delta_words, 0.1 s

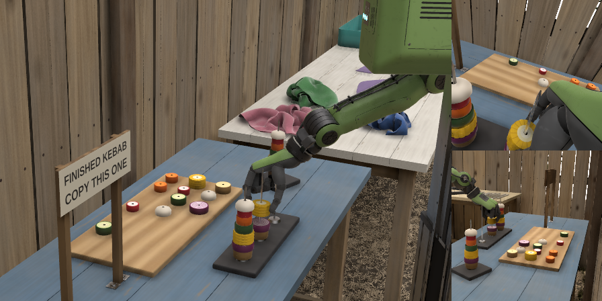R 103 704 1552, -14 94 -31, -91 0 41, 24, tips 15 19 125, 14 73 125, 7 44 63, -10 43 56. Base. Camera 802, 1 35 94, 100 -3 0

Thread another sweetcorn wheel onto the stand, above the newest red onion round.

R down 18 cw 1 close 3t500500500i501500500r500500500 B500500500
